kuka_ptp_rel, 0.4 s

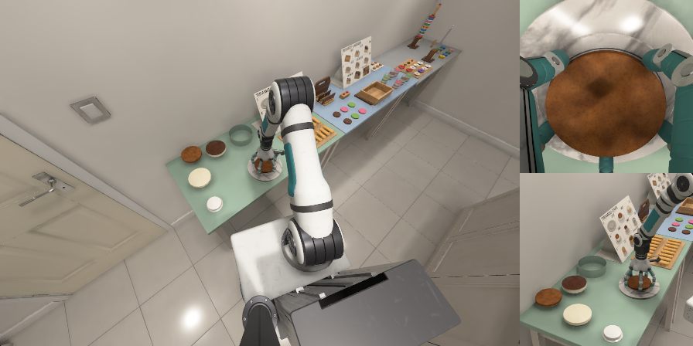R joints 6 50 101 0 29 -105, 584 -57 34, 0 0 -100, -16 99 0, 119, tips 0 -68 147, 64 -22 146, 39 53 147, -40 56 146, -63 -20 147. Torso joints 756. Base. Camera 10 165 888, 51 -17 -84, -31 -95 0

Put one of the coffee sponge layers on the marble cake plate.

PTP_REL {A1 0.01, A2 0.25, A3 -0.05, A4 0.00, A5 -0.20, A6 -0.01}
GRIP(125.2)
SET_thumb({thumb_x 0.0, thumb_y -12.6, thumb_z -0.3})
SET_index({index_x 18.3, index_y -5.5, index_z -0.1})
SET_middle({middle_x 8.4, middle_y 12.6, middle_z -0.1})
SET_ring({ring_x -11.2, ring_y 16.0, ring_z -0.4})
SET_little({little_x -15.8, little_y -4.9, little_z -0.1})
